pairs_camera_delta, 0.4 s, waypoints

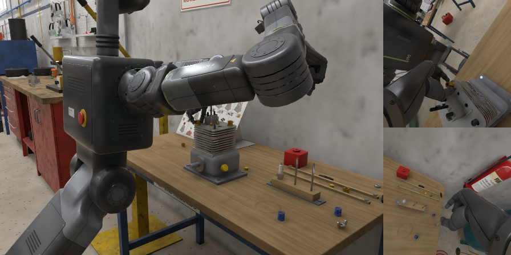R 302 -99 874, 1 97 25, 93 -10 36, 15, tips 15 26 124, 15 68 125, 6 43 74, -10 41 66, -21 40 59. L 24 -28 1205, 10 99 0, 93 -10 35, 6, tips 16 -34 124, 15 -64 126, 7 -45 63, -10 -43 56, -22 -42 51. Base. Camera 1233, -1 -97 -24

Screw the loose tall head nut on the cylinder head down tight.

R: position x=+0 y=+0 z=+0 thumb thumb_x=+0 thumb_y=+0 thumb_z=+0 index index_x=+0 index_y=+0 index_z=+0 middle middle_x=+0 middle_y=+0 middle_z=+0 ring ring_x=+0 ring_y=+0 ring_z=+0 little little_x=+0 little_y=+0 little_z=+0 | L: position x=+0 y=+0 z=+0 rotation rx=+0.2 ry=+0.0 rz=+0.0 grip=+12 thumb thumb_x=+0 thumb_y=+10 thumb_z=+0 index index_x=+0 index_y=-4 index_z=+0 middle middle_x=+0 middle_y=+1 middle_z=+8 ring ring_x=+0 ring_y=+2 ring_z=+6 little little_x=+1 little_y=+2 little_z=+5 | base forward=+0 left=+0 turn_left=+0.0
